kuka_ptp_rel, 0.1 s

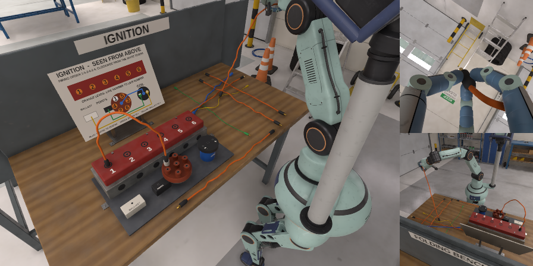R joints 32 25 58 -56 85 -13, 383 -475 1340, -36 -79 -50, 93 -35 -12, 11, tips 0 -13 145, 14 7 146, -11 7 146. Torso joints 275. Base. Camera 4 670 1621, 43 -58 -69, -80 -60 1

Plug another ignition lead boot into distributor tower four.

PTP_REL {A1 -1.00, A2 -3.18, A3 3.78, A4 1.12, A5 1.44, A6 4.17}
GRIP(0.2)
